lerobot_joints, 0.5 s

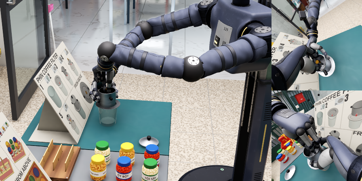R joints 66 30 -83 79 -87 16 -132, 641 35 118, -10 87 -48, 99 11 0, 59, tips 15 10 124, 23 84 126, 6 84 125, -10 43 56, -22 42 51. L joints 79 12 -64 47 97 -84 -63, 640 39 155, -1 3 -100, 9 100 3, 8, tips 17 -34 124, 23 -57 125, 6 -58 125, -10 -41 58, -21 -41 52. Torso joints 665. Base. Camera 1066 1636 929, -29 -86 -43, -95 31 2
{"right_j1.pos": 66.4, "right_j2.pos": 30.0, "right_j3.pos": -82.5, "right_j4.pos": 79.2, "right_j5.pos": -86.9, "right_j6.pos": 15.7, "right_j7.pos": -132.0, "right_grip.pos": 62, "right_thumb_x.pos": 15.4, "right_thumb_y.pos": 9.6, "right_thumb_z.pos": 124.1, "right_index_x.pos": 23.5, "right_index_y.pos": 84.4, "right_index_z.pos": 125.6, "right_middle_x.pos": 6.2, "right_middle_y.pos": 83.6, "right_middle_z.pos": 125.4, "right_ring_x.pos": -10.1, "right_ring_y.pos": 43.4, "right_ring_z.pos": 55.6, "right_little_x.pos": -22.0, "right_little_y.pos": 41.7, "right_little_z.pos": 50.8, "left_j1.pos": 78.7, "left_j2.pos": 12.1, "left_j3.pos": -63.6, "left_j4.pos": 47.4, "left_j5.pos": 97.3, "left_j6.pos": -84.1, "left_j7.pos": -63.2, "left_grip.pos": 9, "left_thumb_x.pos": 17.1, "left_thumb_y.pos": -34.4, "left_thumb_z.pos": 123.9, "left_index_x.pos": 23.4, "left_index_y.pos": -57.2, "left_index_z.pos": 124.9, "left_middle_x.pos": 5.6, "left_middle_y.pos": -58.3, "left_middle_z.pos": 125.1, "left_ring_x.pos": -9.5, "left_ring_y.pos": -40.9, "left_ring_z.pos": 57.9, "left_little_x.pos": -21.3, "left_little_y.pos": -40.6, "left_little_z.pos": 52.3, "t1.pos": 665.3, "forward.pos": 0.0, "left.pos": 0.0, "turn_left.pos": 0.0}

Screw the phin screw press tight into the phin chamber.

{"right_j1.pos": 66.4, "right_j2.pos": 30.0, "right_j3.pos": -82.5, "right_j4.pos": 79.2, "right_j5.pos": -86.8, "right_j6.pos": 15.7, "right_j7.pos": -132.2, "right_grip.pos": 47, "right_thumb_x.pos": 18.0, "right_thumb_y.pos": 46.3, "right_thumb_z.pos": 115.4, "right_index_x.pos": 22.5, "right_index_y.pos": 67.5, "right_index_z.pos": 123.6, "right_middle_x.pos": 6.3, "right_middle_y.pos": 64.8, "right_middle_z.pos": 120.9, "right_ring_x.pos": -10.3, "right_ring_y.pos": 43.7, "right_ring_z.pos": 55.4, "right_little_x.pos": -21.3, "right_little_y.pos": 40.9, "right_little_z.pos": 51.5, "left_j1.pos": 79.4, "left_j2.pos": 10.7, "left_j3.pos": -63.4, "left_j4.pos": 44.5, "left_j5.pos": 97.8, "left_j6.pos": -86.4, "left_j7.pos": -67.6, "left_grip.pos": 23, "left_thumb_x.pos": 16.1, "left_thumb_y.pos": -28.4, "left_thumb_z.pos": 123.9, "left_index_x.pos": 23.3, "left_index_y.pos": -64.3, "left_index_z.pos": 124.8, "left_middle_x.pos": 5.6, "left_middle_y.pos": -65.7, "left_middle_z.pos": 125.1, "left_ring_x.pos": -9.5, "left_ring_y.pos": -39.4, "left_ring_z.pos": 60.8, "left_little_x.pos": -21.3, "left_little_y.pos": -39.6, "left_little_z.pos": 56.0, "t1.pos": 665.3, "forward.pos": -0.1, "left.pos": 0.0, "turn_left.pos": 0.0}
